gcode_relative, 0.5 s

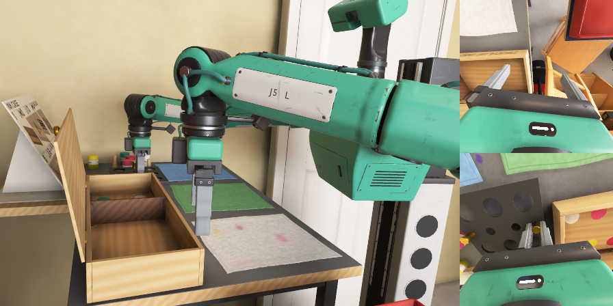R 672 -160 53, -1 0 -100, -23 97 0, 17. L 526 399 150, 0 0 -100, 0 100 0, 110. Base. Camera 565 925 351, -15 -97 -20, -99 14 6

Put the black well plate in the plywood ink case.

T1 G91 G1 X1.6 Y0.8 Z51.0 A0.0 B0.0 C0.0 S0.0
